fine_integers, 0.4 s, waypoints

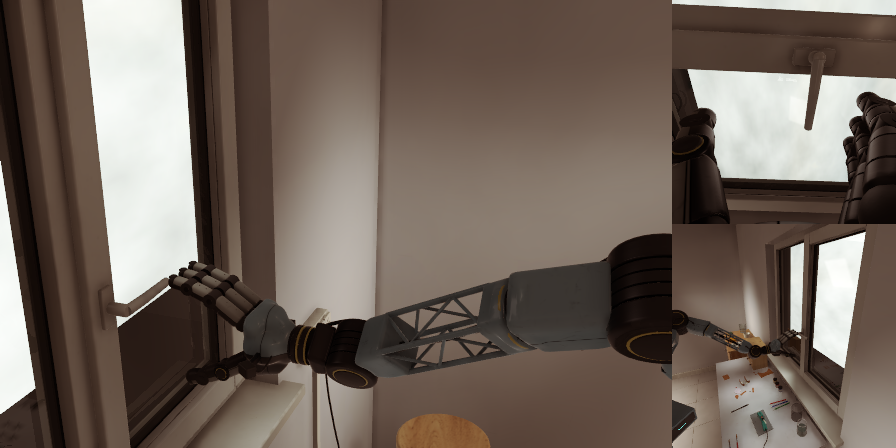R 580 751 1281, 71 71 -1, 1 0 100, 152, tips 0 -93 176, 30 90 178, 0 90 178, -30 90 178. Camera -472 1013 1831, 85 -42 -33, -44 -90 0
58005,75120,128145,7394,17672,17611,15230,0,-9253,17596,3034,9028,17817,0,9029,17817,-3034,9029,17816

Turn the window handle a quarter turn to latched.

63855,79530,126226,7398,17667,17613,15230,0,-9233,17606,3034,9012,17824,0,9011,17824,-3034,9011,17824
